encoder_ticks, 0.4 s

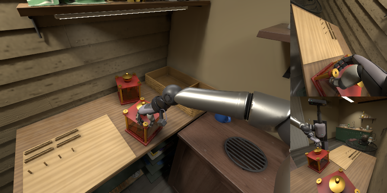R joints 125 36 54 99 -53 -39 -18, 512 -15 156, -1 -1 -100, 48 88 -2, 28, tips 12 19 104, 21 60 105, 5 59 105, -9 35 49. Torso joints 738. Base. Camera 138 -5 594, 79 -2 -61, -2 -100 0
3470,2455,2661,3173,1447,1604,1849,28,12,19,104,21,60,105,5,59,105,-9,35,49,738,0,0,2048

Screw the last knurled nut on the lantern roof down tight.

3242,2354,2899,2832,1613,1135,1125,29,13,20,104,20,58,105,6,58,105,-9,33,55,737,0,0,2048
